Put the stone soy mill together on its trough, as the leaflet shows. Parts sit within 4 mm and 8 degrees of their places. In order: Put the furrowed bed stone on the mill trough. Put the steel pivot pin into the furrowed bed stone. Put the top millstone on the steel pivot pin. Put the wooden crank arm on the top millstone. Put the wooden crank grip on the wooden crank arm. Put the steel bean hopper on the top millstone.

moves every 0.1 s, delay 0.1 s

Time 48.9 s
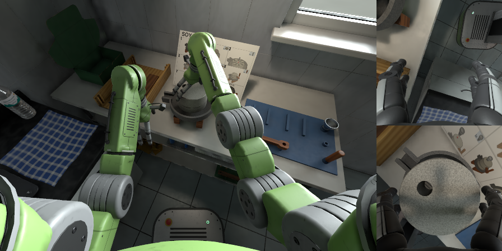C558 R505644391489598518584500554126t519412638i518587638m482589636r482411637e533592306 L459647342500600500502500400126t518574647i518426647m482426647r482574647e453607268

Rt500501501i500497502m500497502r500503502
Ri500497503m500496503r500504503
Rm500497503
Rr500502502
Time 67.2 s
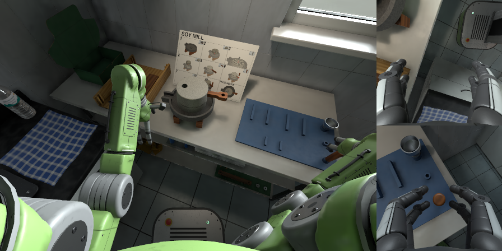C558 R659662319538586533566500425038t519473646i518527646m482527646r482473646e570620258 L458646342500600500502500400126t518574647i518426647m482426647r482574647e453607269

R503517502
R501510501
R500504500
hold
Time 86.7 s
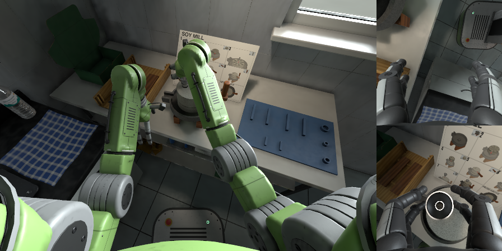C558 R497622396486575565598500520045t519469646i518531647m482534647r482466647e532609291 L459646342500600500502500400126t518574647i518426647m482426647r482574647e453607268

R500510499
R501510499
R501507499
R501504499
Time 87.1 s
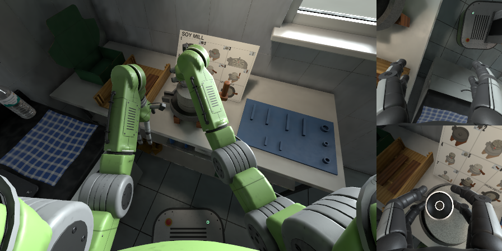C558 R497627396487575565598500520045t519469646i518531647m482534647r482466647e532611290 L459646342500600500502500400126t518574647i518426647m482426647r482574647e453607268

hold
hold
Rt500493500i500507500m500466488r500534488
Rt500488501i500512500m500472491r500529491
Rm500473491r500527491
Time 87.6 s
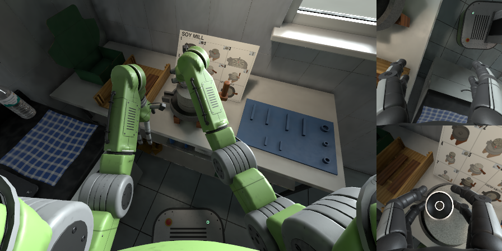C558 R497628396487575565598500520048t519468646i518532647m482534647r482466647e532611290 L459646342500600500502500400126t518574647i518426647m482426647r482574647e453607268

Rt500494500m500475492r500526492
Rm500476493r500525493
Rm500478493r500523493
Rm500479494r500522494
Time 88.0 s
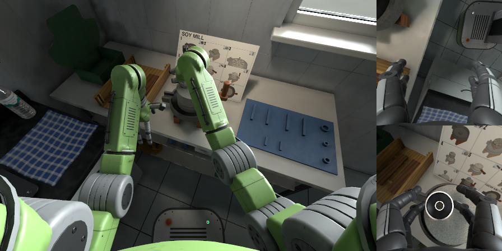C558 R497628396487575565598500520069t519457646i518542647m482534646r482465646e532611290 L459646342500600500502500400126t518574647i518426647m482426647r482574647e453607268

Rm500481495r500520494
Rm500483495r500519495
Rm500484496r500518496
Rm500486497r500516496
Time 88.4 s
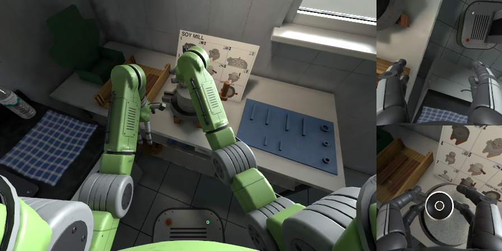C558 R497628396487575565598500520069t519457646i518542647m482535646r482465646e532611290 L459646342500600500502500400126t518574647i518426647m482426647r482574647e453607268

Rm500487497r500515497
Rm500488498r500513497
Rm500490498r500512498
Rm500491499r500511498
Rm500493499r500509499
Rm500494500r500508499
Rm500495500r500506500
Rm500497500r500505500
Rm500498500r500504500
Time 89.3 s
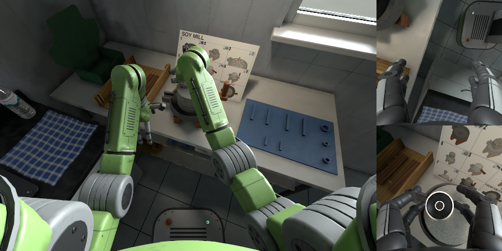C558 R497628396487575565598500520069t519457646i518542647m482536646r482464646e532611290 L459646342500600500502500400126t518574647i518426647m482426647r482574647e453607268

Rm500499500r500503500
Rm500501500r500501500
Rm500502500r500500501
Rm500503500r500499500
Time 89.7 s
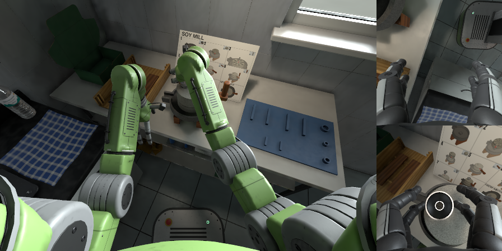C558 R497628396487575565598500520069t519457646i518542647m482537646r482464646e532611290 L459646342500600500502500400126t518574647i518426647m482426647r482574647e453607268

Rm500504500r500498500
Rm500505500r500497500
Rr500496500
Rr500496500
R501493497r500497500
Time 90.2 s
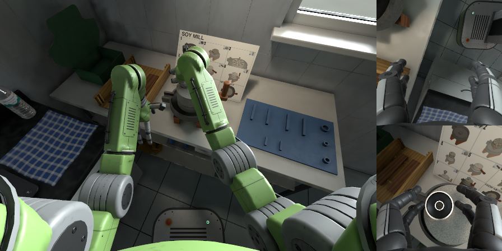C558 R497628396487575565598499520069t519457646i518542647m482542646r482461647e532611290 L459646342500600500502500400126t518574647i518426647m482426647r482574647e453607268

R501483493r500498500
R505470489t500495500i500505500m500505500r500494500
R510460485500501501500t500489500i500511500m500511500r500489500
R523460484500504500500t500486500i500515500m500515500r500485500
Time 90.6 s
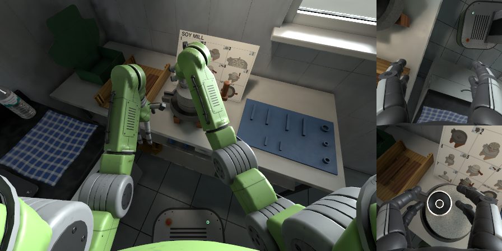C558 R497621394487575565598500520071t519456646i518543647m482543646r482457647e532609289 L459646342500600500502500400126t518574647i518426647m482426647r482574647e453607268

R539471485500507500500
R551481487499509500500
R555486488499510500500t500498500
R555488489500511500500e516501494
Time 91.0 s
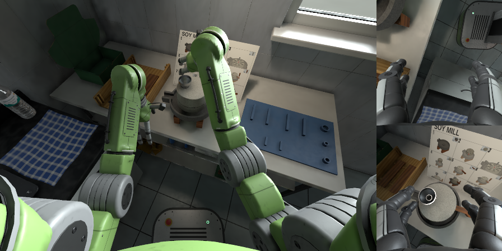C558 R511609388492575566599500512098t519443646i518557647m482557646r482443647e537606287 L459646342500600500502500400126t518574647i518426647m482426647r482574647e453607268

R552490489500510499500e515501495
R546490490499509499500e513499497
R538492492499508500500e511498498
R529494494500506500500e508498499
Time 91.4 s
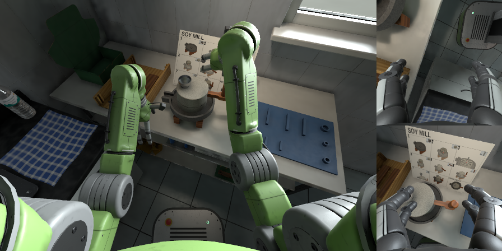C558 R532604384501575566600500499099t519442647i518558647m482558646r482442647e543607284 L459646342500600500502500400126t518574647i518426647m482426647r482574647e453607268

R520496495500504499500e505499499
R511497497e502499500
Re501499501
R501499499
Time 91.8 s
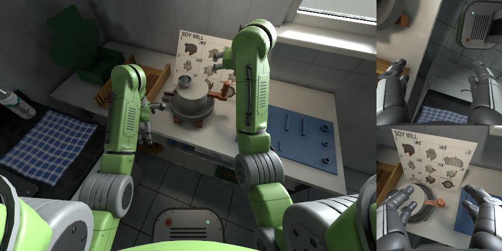C558 R541603382505575566600500493099t519442647i518558647m482558646r482442647e545606283 L459646342500600500502500400126t518574647i518426647m482426647r482574647e453607268

hold
hold
hold
hold
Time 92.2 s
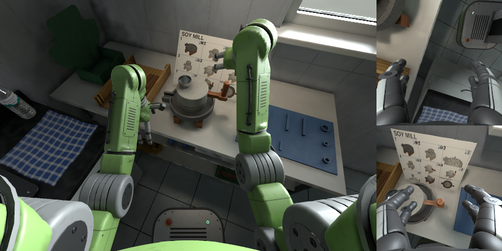C558 R542603382505575566600500492099t519442647i518558647m482558646r482442647e546606283 L459646342500600500502500400126t518574647i518426647m482426647r482574647e453607268

hold
hold
hold
hold
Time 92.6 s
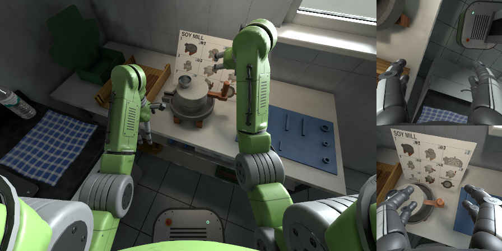C558 R541603382505575566600500492099t519442647i518558647m482558646r482442647e545606283 L459646342500600500502500400126t518574647i518426647m482426647r482574647e453607268

done
